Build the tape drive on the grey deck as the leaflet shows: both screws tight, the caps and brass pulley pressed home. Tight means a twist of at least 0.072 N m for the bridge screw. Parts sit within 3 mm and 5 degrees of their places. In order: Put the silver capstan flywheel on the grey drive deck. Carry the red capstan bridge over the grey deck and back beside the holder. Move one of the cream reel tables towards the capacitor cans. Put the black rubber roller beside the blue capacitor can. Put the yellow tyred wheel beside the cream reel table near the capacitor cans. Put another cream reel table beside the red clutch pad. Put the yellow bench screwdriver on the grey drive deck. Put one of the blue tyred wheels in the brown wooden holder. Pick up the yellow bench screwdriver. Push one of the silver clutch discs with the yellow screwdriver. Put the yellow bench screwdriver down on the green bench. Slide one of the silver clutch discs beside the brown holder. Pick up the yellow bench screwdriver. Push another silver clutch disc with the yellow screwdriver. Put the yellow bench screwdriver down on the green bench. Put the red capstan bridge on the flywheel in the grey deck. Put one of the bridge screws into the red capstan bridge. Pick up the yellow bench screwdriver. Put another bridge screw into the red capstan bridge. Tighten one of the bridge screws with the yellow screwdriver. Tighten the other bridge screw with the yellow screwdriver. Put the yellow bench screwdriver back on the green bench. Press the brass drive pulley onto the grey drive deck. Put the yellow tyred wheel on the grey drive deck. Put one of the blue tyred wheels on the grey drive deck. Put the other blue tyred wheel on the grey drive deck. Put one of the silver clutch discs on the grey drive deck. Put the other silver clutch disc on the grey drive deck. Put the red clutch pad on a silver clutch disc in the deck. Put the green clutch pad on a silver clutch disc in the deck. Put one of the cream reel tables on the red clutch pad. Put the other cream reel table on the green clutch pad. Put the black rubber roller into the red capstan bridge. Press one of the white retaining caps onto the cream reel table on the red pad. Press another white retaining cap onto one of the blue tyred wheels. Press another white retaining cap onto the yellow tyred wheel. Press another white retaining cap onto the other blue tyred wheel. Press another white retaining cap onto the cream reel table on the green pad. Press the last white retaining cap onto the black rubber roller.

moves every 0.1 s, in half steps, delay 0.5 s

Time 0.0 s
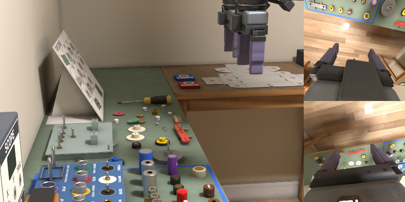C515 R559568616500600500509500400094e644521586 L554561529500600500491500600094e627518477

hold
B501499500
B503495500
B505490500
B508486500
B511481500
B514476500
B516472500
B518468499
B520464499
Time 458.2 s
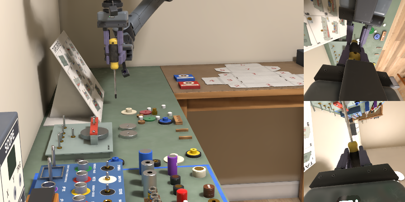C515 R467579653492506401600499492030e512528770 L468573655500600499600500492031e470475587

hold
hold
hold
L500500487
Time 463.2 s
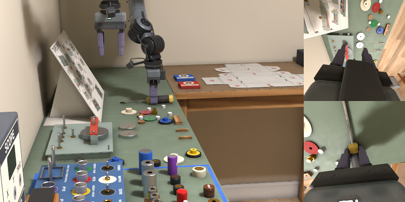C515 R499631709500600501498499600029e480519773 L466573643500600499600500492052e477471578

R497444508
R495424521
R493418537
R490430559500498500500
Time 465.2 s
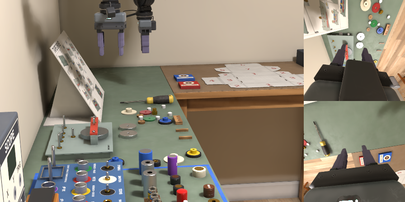C515 R491590758500600500492500600046e481486828 L467573644500600499600500492052e477471578

L526534524500470500474
L539552536500454500500
L546562543500444500500
L551566545500440500500
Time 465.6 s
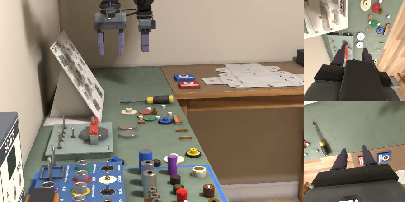C515 R491590758500600500492500600046e481486828 L467573643500600499600500492052e477471578

L552566547501438502500
L552566547501438502500e520562535
L552566547500440500500e523560538
L549566546502440499500e533560537
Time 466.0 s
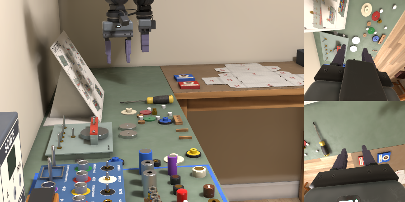C515 R491590758500600500492500600046e481486828 L474583651500600499597500525040e477481584

L549566546503440501500e539558535
R502500499500498500500 L547562540501444502500e540552532
R500498500 L542554538500450500500e537544531
L533542530500460500500
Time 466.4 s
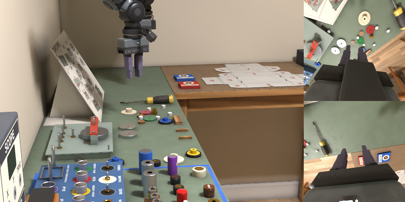C515 R491590758500600500492500600046e481486828 L486598661500600499575501567026e482496592

L524534523501470502500
L514526514503482501500
L507518506
L500510500500500500500
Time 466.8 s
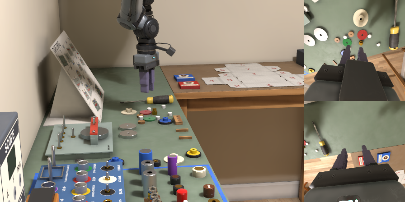C515 R491590758500600500491500600046e481486828 L495611669500600499544501590026e488505598

L500504500
L500502500500500500500
hold
hold
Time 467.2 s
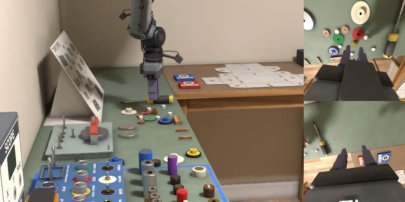C515 R491589758500600500491500600046e481486828 L500618674500600500525500597026e494511603

hold
L500520500
L501538502500502500500
L501538504
L501530502
L499520498e493504511
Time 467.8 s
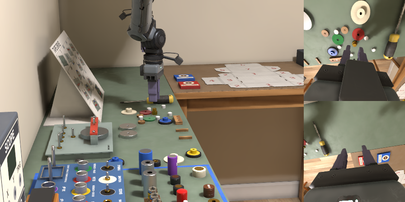C515 R491589758500600500491500600046e481486828 L500619674500600500525500597026e494512603

L500514500
hold
hold
L502500499500500500474
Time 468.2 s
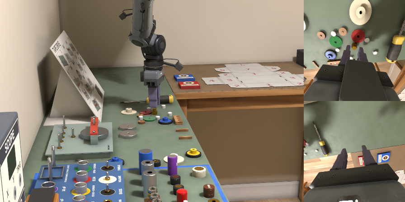C515 R491589758500600500491500600046e481486828 L500626674500600500526500597026e495514607

hold
L500500500
hold
hold
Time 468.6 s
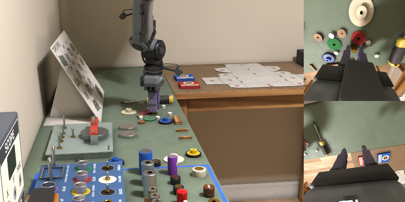C515 R491589758500600500491500600046e481486828 L500629674500600500526500597026e494514608

hold
hold
hold
L499470498
